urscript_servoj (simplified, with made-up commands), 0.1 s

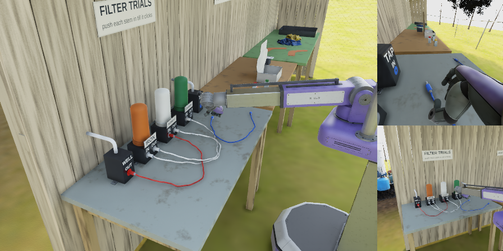R joints -28 83 244 -45 -97 151, 747 196 64, 47 -20 -86, -38 -92 0, 18, tips 17 22 104, 17 74 105, 7 36 86, -9 31 79, -18 32 70. Torso joints 674. Base. Camera -83 1493 837, 54 -69 -48, -79 -61 -1
servoj([-0.4954, 1.4552, 0.244, -0.7770, -1.7007, 2.6387])
rq_move(205)
set_thumb([0.017, 0.022, 0.104])
set_index([0.017, 0.074, 0.105])
set_middle([0.007, 0.036, 0.086])
set_ring([-0.009, 0.031, 0.079])
set_little([-0.018, 0.032, 0.070])
set_torso([0.674])
set_base([0.000, 0.000, 0.0000])

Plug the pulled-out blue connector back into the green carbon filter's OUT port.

servoj([-0.4565, 1.4538, 0.275, -0.7556, -1.7750, 2.7284])
rq_move(206)
set_ring([-0.009, 0.031, 0.078])
set_little([-0.017, 0.032, 0.070])
